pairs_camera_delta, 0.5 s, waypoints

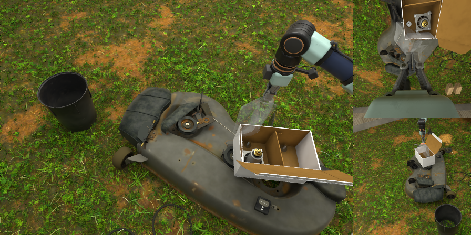R 314 -74 801, -1 57 82, -11 82 -57, 2. Base. Camera 1158, 1 -57 -82

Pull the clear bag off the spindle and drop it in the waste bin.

position x=+1 y=+0 z=+0 rotation rx=-0.1 ry=-0.1 rz=-0.2 grip=-1 | base forward=+25 left=-14 turn_left=+0.6
